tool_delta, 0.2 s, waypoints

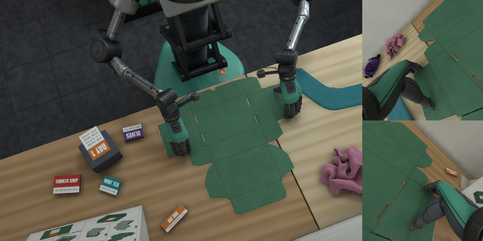R -70 1361 431, -1 100 8, 32 8 -94, 96, tips 15 -12 123, 21 106 124, 4 108 125, -13 107 122, -28 104 102. L 325 1361 569, -3 100 7, -33 -7 94, 96, tips 15 12 123, 21 -106 124, 3 -109 125, -13 -107 122, -28 -104 102. Base. Camera 2180, -5 94 35, 100 5 0

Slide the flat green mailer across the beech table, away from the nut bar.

R500494505503500500494t500500500i500502499m500492502r500500500l500500500 L499506506497500499495t500500500i500501500m500510502 B465500500
